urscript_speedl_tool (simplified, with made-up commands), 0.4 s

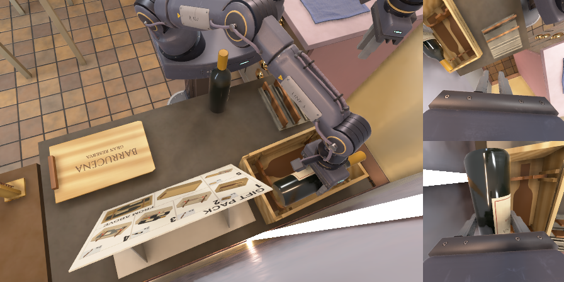R 307 659 176, 7 99 -15, -40 17 90, 71. L 412 470 469, 0 100 0, 14 0 99, 22. Base. Camera 1625, 4 92 40, 100 -4 0

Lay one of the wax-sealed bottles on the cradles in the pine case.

right: speedl(in_tool([0.003, 0.011, 0.047, -0.01, 0.00, 0.00]), a=5)
right: rq_move(115)
left: speedl(in_tool([0.000, 0.000, 0.000, 0.00, 0.00, 0.00]), a=5)
left: rq_move(205)
set_base([0.000, 0.000, 0.000])
